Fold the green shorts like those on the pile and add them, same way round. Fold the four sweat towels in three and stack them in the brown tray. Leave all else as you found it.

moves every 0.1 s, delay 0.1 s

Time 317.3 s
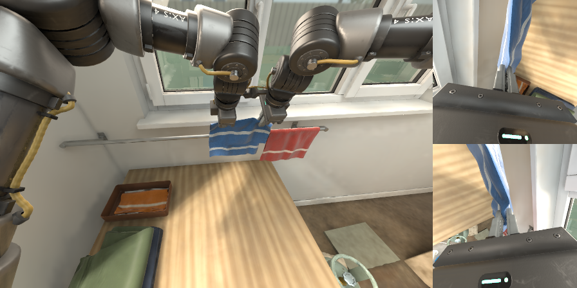C539 R540570366496587548492451587009e595502301 L505570363495587548508549413003e453495307 E503539

R503477462505500501500e512474469 L503477462505500501500e501474471
R504482461e511477471 L504482462e503475469
R504486462501500500500 L504486462e502478471
R504489463 L504489462500500500500
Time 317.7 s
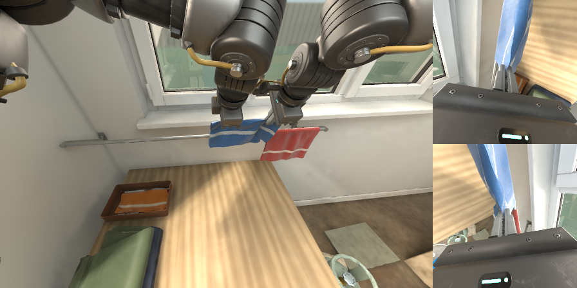C539 R542561353495584554493446584002e600493291 L506561349495584554507555416003e454484296 E503539

R503491463 L504491463
R503492463 L503492463
R503494464 L503494464
R504496464 L503496464
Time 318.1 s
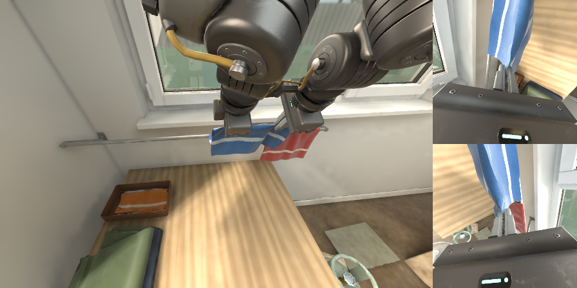C539 R543557338495584554493445583002e603488282 L507558335495584555507555417003e454479287 E503539

R503497468 L503497468e503491484
R502498480 L502499480
hold
L500501500
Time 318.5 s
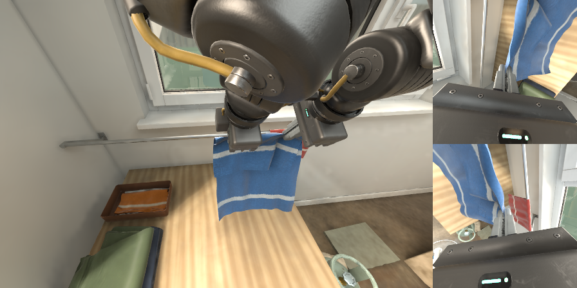C539 R544556326495584555493445583002e605485276 L508556323495584555507555417003e454475282 E503539

hold
R500501501
hold
hold
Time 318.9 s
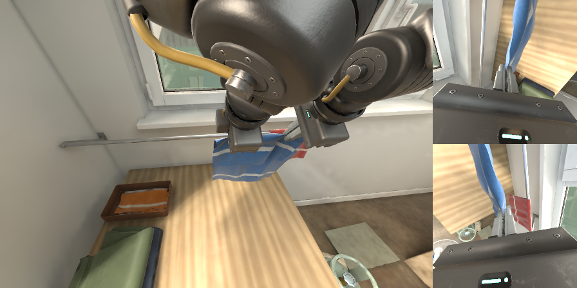C539 R544556325495584554492446584002e606485275 L508557322495584554507554416003e455475281 E503539

L500499499
hold
L500500500
hold
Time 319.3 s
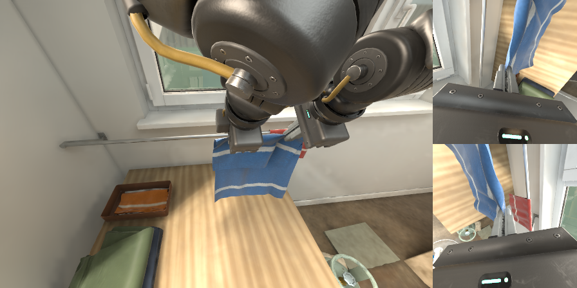C539 R544556326495584554492446584002e606485276 L508556322495584554507555416003e455475282 E503539

hold
hold
hold
hold
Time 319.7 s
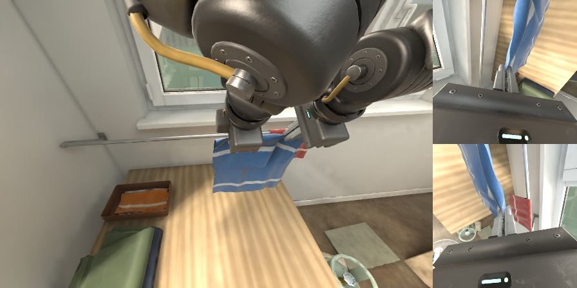C539 R544556326495584554492446584002e606485276 L509557322495584554507554416003e455475282 E503539

hold
hold
hold
hold
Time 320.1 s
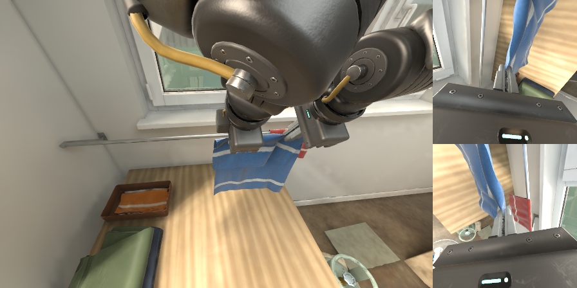C539 R544556325495584554492446584002e606485276 L509557322495584554507554416003e455475281 E503539

hold
hold
hold
hold
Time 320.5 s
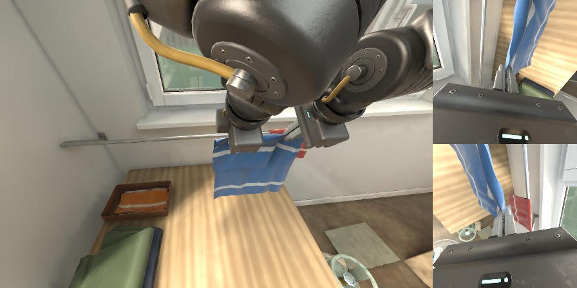C539 R544556326495584554492446584002e606485276 L509557322495584554507554416003e455475281 E503539

hold
hold
hold
hold
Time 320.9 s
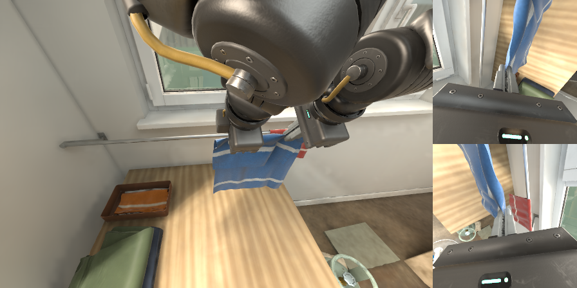C539 R544556326495584554492446584002e606485276 L509557322495584554507554416003e455475281 E503539

hold
hold
hold
hold
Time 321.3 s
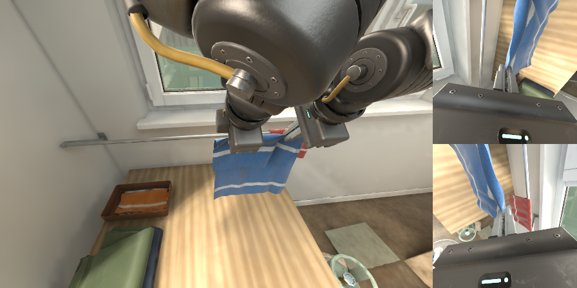C539 R544556326495584554492446584002e606485276 L509557322495584554507554416003e455475281 E503539

hold
hold
hold
hold
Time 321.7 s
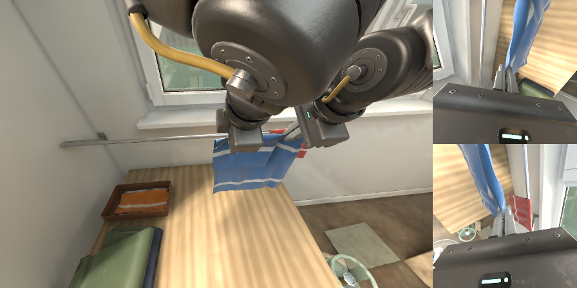C539 R544556326495584554492446584002e606485276 L509557322495584554507554416003e455475281 E503539

hold
hold
hold
hold
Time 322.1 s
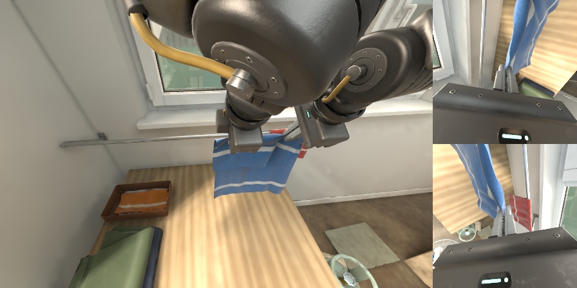C539 R544556326495584554492446584002e606485276 L509557322495584554507554416003e455475281 E503539

hold
hold
hold
hold
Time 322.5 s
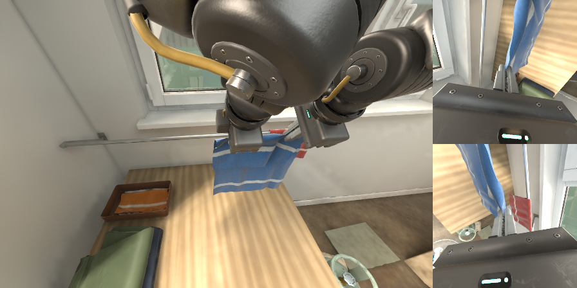C539 R544556326495584554492446584002e606485276 L509557322495584554507554416003e455475281 E503539

hold
hold
hold
hold
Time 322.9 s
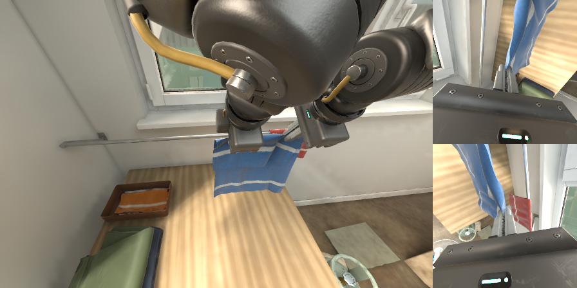C539 R544556326495584554492446584002e606485276 L509557322495584554507554416003e455475281 E503539

hold
hold
hold
hold
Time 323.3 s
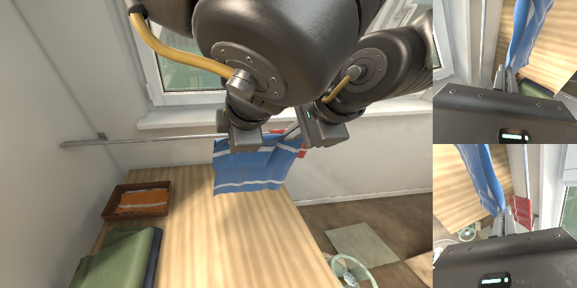C539 R544556326495584554492446584002e606485276 L509557322495584554507554416003e455475281 E503539

hold
B500500504
B500500514
B500500528
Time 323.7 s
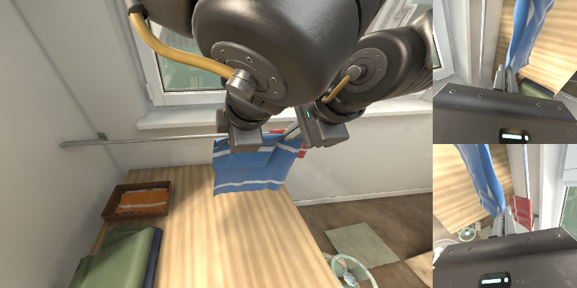C539 R544556326495584554492446584002e606485276 L509557322495584554507554416003e455475282 E503539

R498500501 L498500500 B500500543
L497500501 B500500555
R497500501 L497500501 B500500566
B500500574
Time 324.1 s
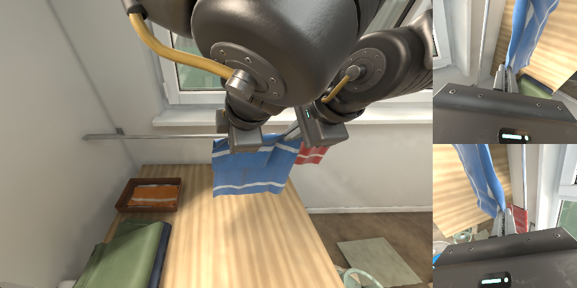C539 R544556326495584554493446584002e605485276 L508557322494584554507555416003e454475282 E503539

B500500578
R499499499 L499499499 B500500580
B500500578
B500500574
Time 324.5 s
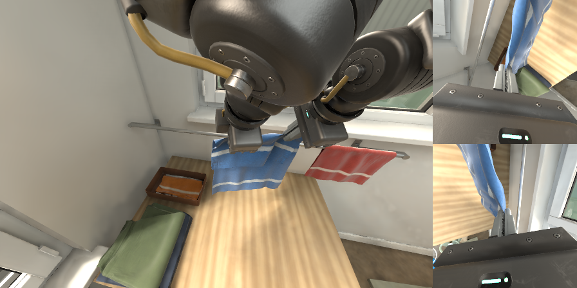C539 R544556326495584554493446584002e605485276 L508557322495584554507554416003e454475282 E503539

B500500568
B500500558
B500500546
B500500532
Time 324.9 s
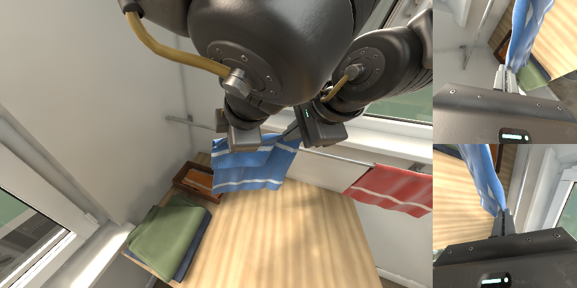C539 R544556326495584554492446584002e606485276 L508556322495584554507554416003e454475281 E503539

R502500499 L502500499 B500500518
hold
R503500499 L503500499
L502500500
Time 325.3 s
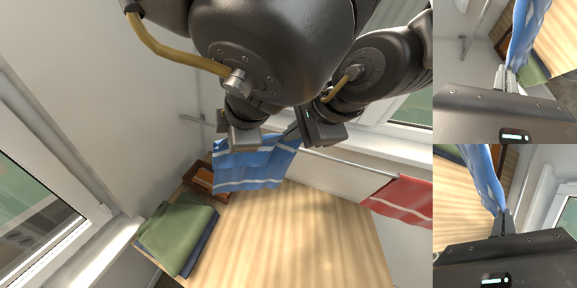C539 R544556326495584554492446584002e606485276 L508557322495584554507554416003e455475281 E503539

hold
R499500500
hold
hold
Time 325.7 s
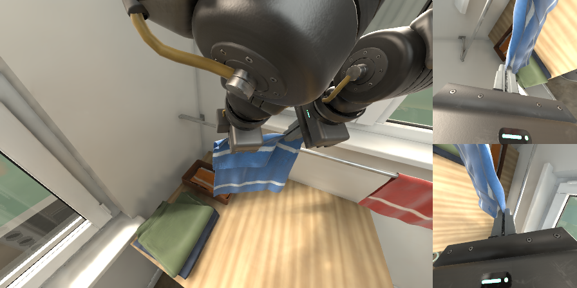C539 R544556326495584554493446584002e606485276 L508557322495584554507555416003e455475282 E503539

hold
hold
hold
hold
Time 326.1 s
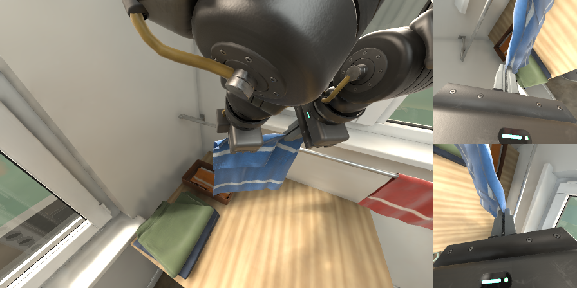C539 R544556326495584554493446584002e606485276 L508557322495584554507555416003e455475282 E503539

hold
hold
hold
hold
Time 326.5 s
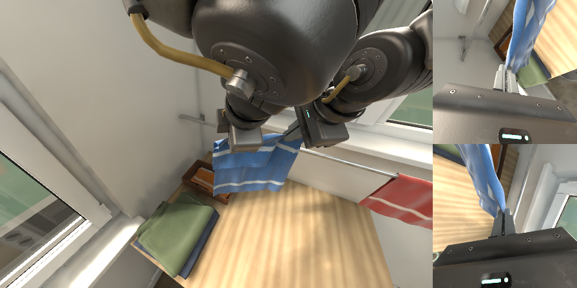C539 R544556326495584554492446584002e606485276 L509557322495584554507554416003e455475282 E503539

hold
R495503505499502500500 L495503507499502501500
R490506510498504500500 L489506515498503501500
R485509514497505501500 L485509521497504502500
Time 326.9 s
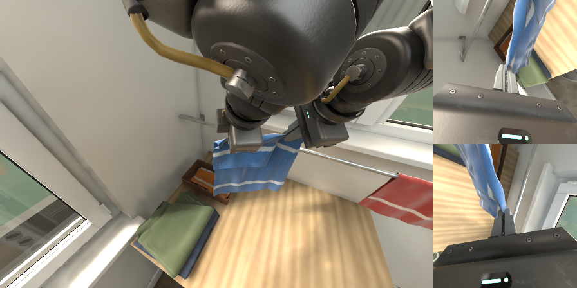C539 R544557326496584554493446584002e605485277 L508557323495584554506554416003e454476282 E503539

R484510515496505501500 L483511523496505502500
R484511515496506501500 L484511522496505502500
R485511514496506501500e474498513 L484511521497505502500
R484512514497506501500e472495509 L484511521497505502500
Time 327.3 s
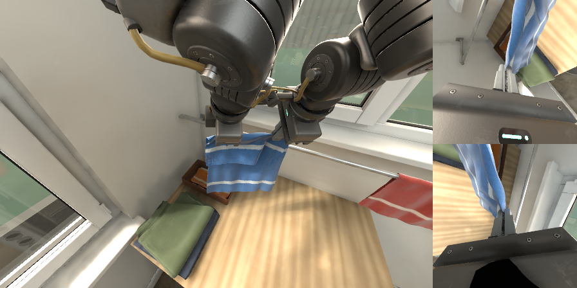C539 R538561331499587550500450587002e597486283 L502561331496586550499550414003e448479289 E503539

R483512514497506501500e472497510 L483512523497506502500
R481513515496506501500 L482513524496506502500
R481514517495507501500 L481514525496506502500
R481515518495507501500 L481515526496506503500
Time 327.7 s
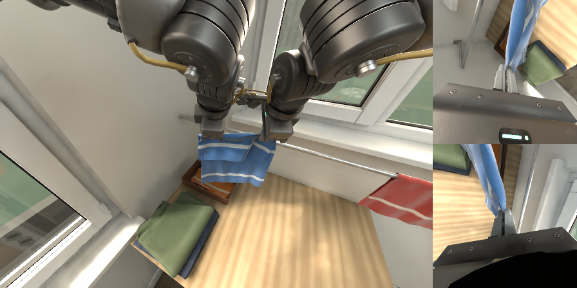C539 R532566337501589545508455589002e586485289 L496566340497588546491546412003e441483297 E503539

R481516517496507501500 L482516526496506503500
R481516515496507501500 L482516525496507503500e487512514
R481516515496507501500 L482516525496507502500e487512513
R480517515496507501500 L481517524496506502500
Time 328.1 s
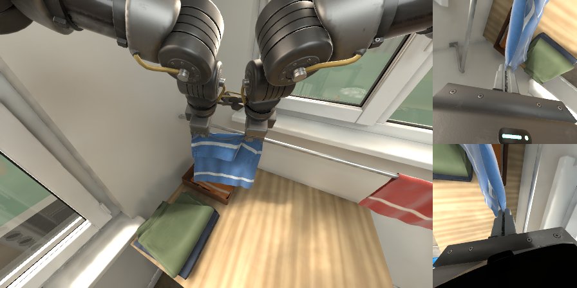C539 R524572344505592539517461590002e576490296 L489572350497591541482540410003e435488303 E503539

R480519515496507501500 L482518524496506502500
R480520515496507501500 L483520525496506503500
R481520515496507501500 L484520525497507503500
R482521515496507501500 L485521523497506503500
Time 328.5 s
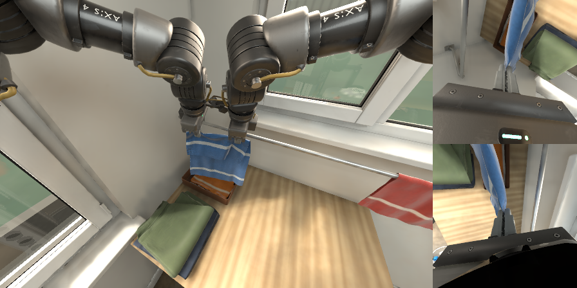C539 R517579350507594533526466590002e565496303 L482579360498593536473534410003e431493308 E503539

R483522513496507501500 L485521521496506502500
R483522512496507501500 L486522520496506502500
R485522511496506501500 L487523519497506502500
R487523511497506501500e479518509 L489524517497505503500
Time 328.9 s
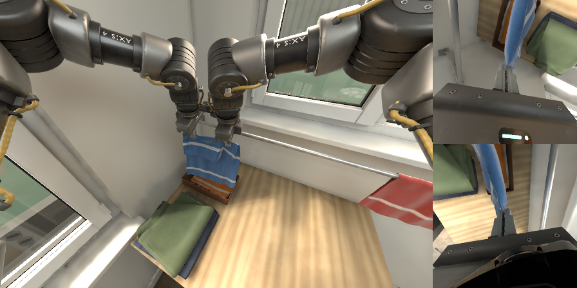C539 R509588355509596527535472589002e555503308 L476587369498595532464529411003e429500314 E503539

R489524509497505501500 L492523515497504502500
R490524507497504501500 L493523513498504502500e499521513
R491524506498504501500 L494524511498504501500e498522513
R492524506498504500500 L494524510498504501500e499521512
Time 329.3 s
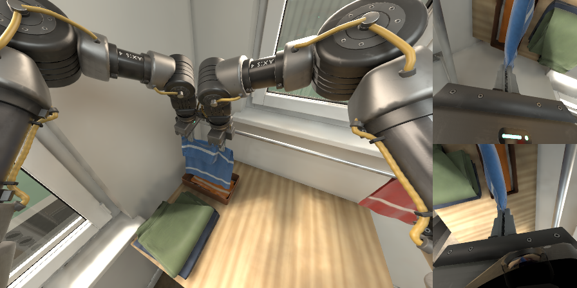C539 R505597359509597521542477588002e548511312 L472597375497596528458524413003e429508319 E503539

R493522505498504500500 L495523509498503501500e500520511
R496514503 L497514505e500514507
R499506501 L499506501e501507504
L501499499
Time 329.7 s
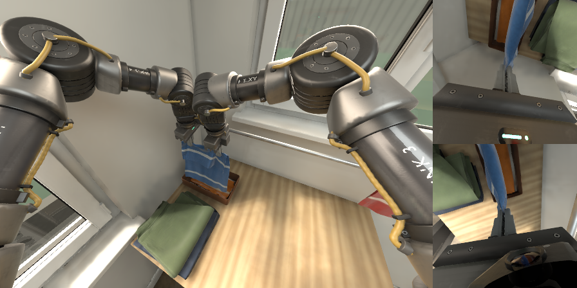C539 R502605361510598518546479586002e544518314 L470605378496597525454521414003e429515323 E503539

hold
hold
hold
hold
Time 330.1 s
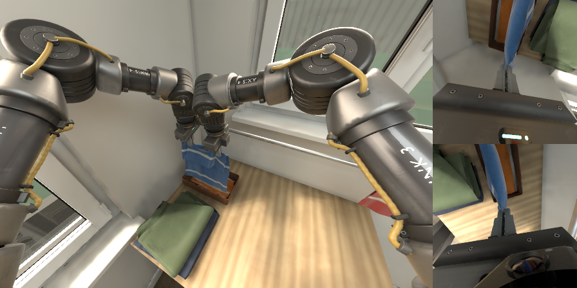C539 R502605361510598518546479586002e543518315 L470605379496597526454521414003e429515323 E503539

R500500501 L499501502
R500500501
hold
hold
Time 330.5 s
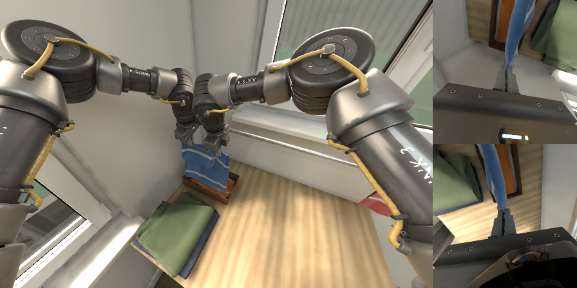C539 R502605362510598518546479586002e543518315 L470606379496597526454521414003e429516323 E503539

hold
hold
hold
hold
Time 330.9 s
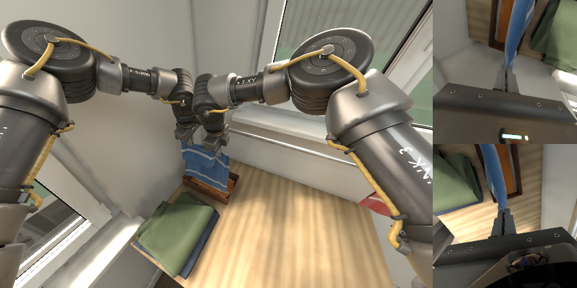C539 R502606362510598518546479586002e543518315 L470606379496597526454521414003e429516323 E503539

hold
hold
hold
hold
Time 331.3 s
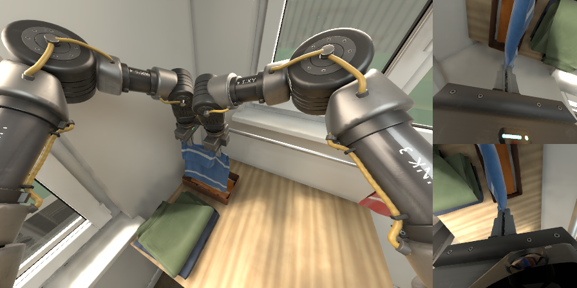C539 R502606362510598518546479586002e543518315 L470606379496597526454521414003e429516323 E503539

hold
hold
hold
hold
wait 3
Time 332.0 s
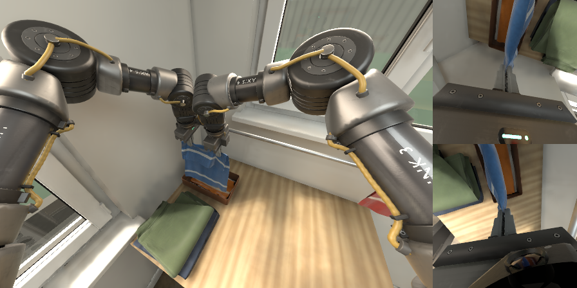C539 R502606362510598518546479586002e543518315 L470606379496597526454521414003e429516323 E503539

R501504500 L503505503500501501500
R501509499 L505511505
R501514499 L505517504
R501515499 L502517503
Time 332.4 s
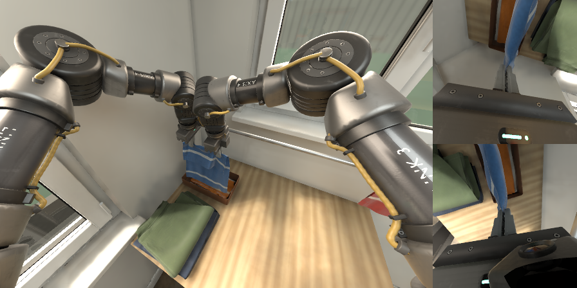C539 R502608362510598518546479586002e543519315 L471608380496597526453521414003e431517324 E503539

R500517499501500500500 L500519500501500499500e495515506
R499518498502500499500 L499519499502500499500e491519507
R498520498503500499500 L499521498503500498500
R499520499503500498500 L499520499503500498500
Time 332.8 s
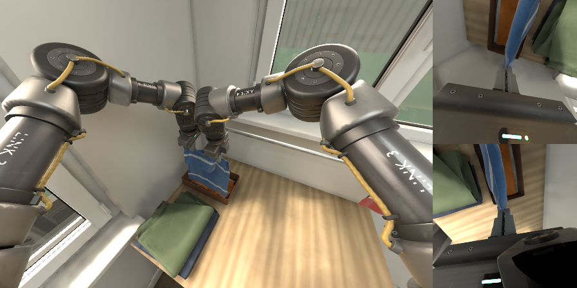C539 R502614361511597520546477586002e543523317 L471616380497596527453522414003e430523327 E503539

R501520502504500498500 L500520501504500498500
R503519504505500498500 L502519504504500498500
R505518509505500498500 L505518508505500498500
R507517512505500497500 L507517512505500497500
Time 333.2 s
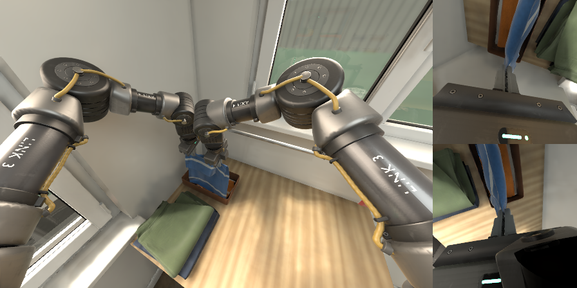C539 R503622362513596525546471584002e542527318 L472623381499595532454528416003e427529328 E503539

R508517516505500497500e499518505 L509517515506500497500
R510517518505500497500 L509516518506500497500e503521506
R510516519505500498500 L510515519505500498500e504525506
R511516519506500497500e500519504 L510516518505500497500e503523505
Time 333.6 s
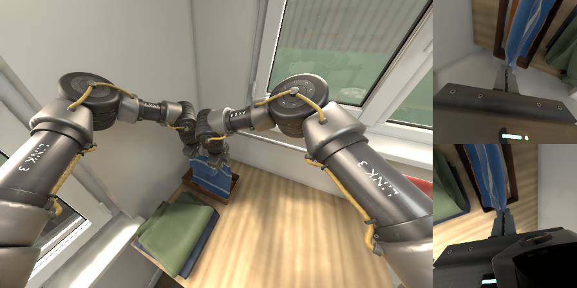C539 R506629369517593531544464582002e541534320 L475630387503592539455536418003e428536330 E503539

R510515518505500498500e503523505 L509516516505500497500e506519505
R509516516504500498500e504526506 L508516515504500498500
R508516516503500498500e505524504 L508515515503500498500
R508516514503500498500e501522503 L508515514503500499500
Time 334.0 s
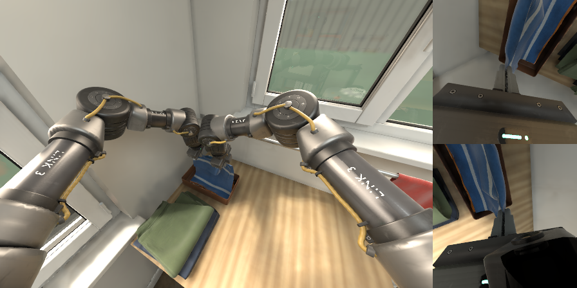C539 R510635375520591537543458580002e542542322 L478636394505590543457541420003e430544332 E503539

R508515515503500499500e502521503 L507514514503500499500
R507514514503500499500e503519502 L507514514503500499500
R507514514503500499500e502518501 L507513514503500498500
R506514513503500499500e500519501 L507514512503501498500
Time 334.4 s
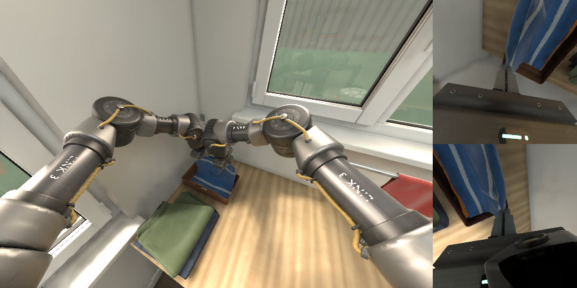C539 R513641381521589540542455579002e542551323 L481642399507588546458545421003e434550333 E503539

R506513513503500499500e500519501 L506512512503500499500e504522501
R506511513502500499500e499516500 L506511512503500499500e502516500
R507512511502500499500 L506512511502500499500e507518499
R506510510502500499500 L505509511502500499500
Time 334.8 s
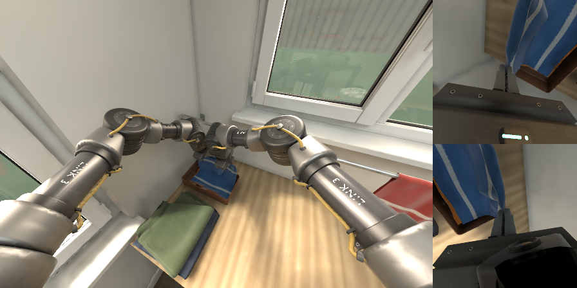C539 R515646386523588542542452577002e542558323 L484647404509586550458548423003e437557333 E503539

R504507507 L504507506
hold
hold
hold
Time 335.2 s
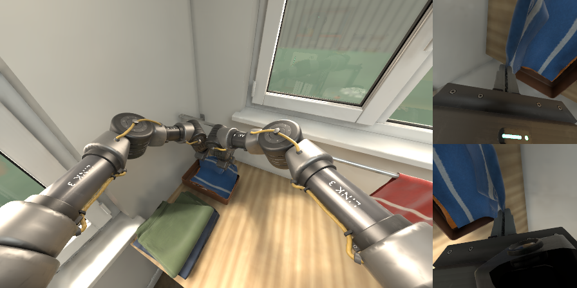C539 R517649389523587544541451576002e541561323 L485649406509586550459549424003e439561333 E503539

hold
hold
R501500499
L500499499
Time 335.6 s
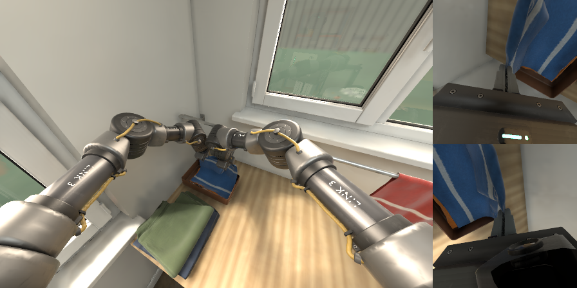C539 R517649389523587544541450576002e541561323 L485649406509586551459549424003e439561333 E503539

hold
hold
hold
R499505502500501498500e492511497 L500505502500501499500
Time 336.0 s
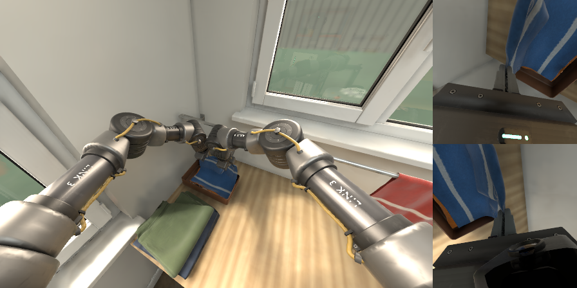C539 R517648389523587544541450576002e542561323 L485649406509586551459549424003e439560333 E503539

R499510503499501496500e483519494 L500510503500501498500
R498515500497501497500e481522494 L498514501498501498500
R498515497496501499500 L496515498497501499500
R497516494496501501500 L495516494496501501500
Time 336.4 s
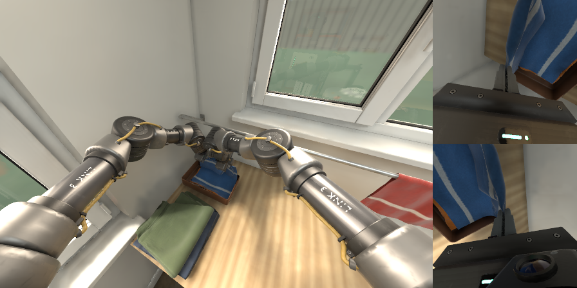C539 R516653389527587541541451577002e537566321 L485653407512586549459549423003e439563333 E503539

R496515492496501501500 L496515491496500502500
R494515489496500502500 L495513488496500502500
R492514487496500502500 L493513487495500502500
R492514486496500502500 L491514486495500502500
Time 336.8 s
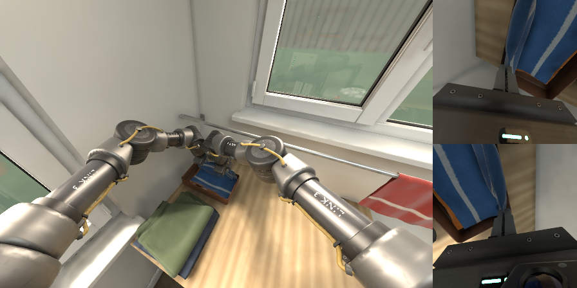C539 R514659386525590536542456579002e534571320 L482659403510589544457544421003e439566332 E503539

R492515486496500502500 L493515485495500503500
R493514486496500503500 L493515485496500503500
R493514486495500503500 L493514485496500503500
R493514485495500503500 L492513486495500502500
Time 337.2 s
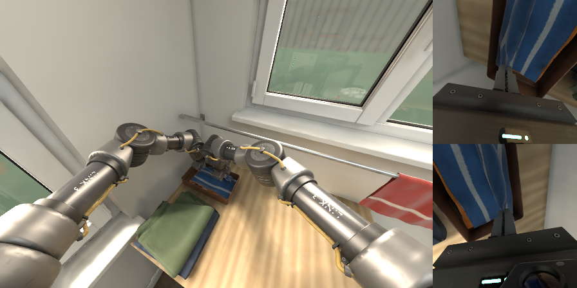C539 R511664380522592531543462582002e534574319 L480664398507592539456537418003e439568332 E503539

R491514484495500503500 L492514485495500502500
R491513485495500504500 L491514485495500503500
R492513485495500504500 L492514485495500503500
R494513486495500504500 L493512486494500503500e500509498
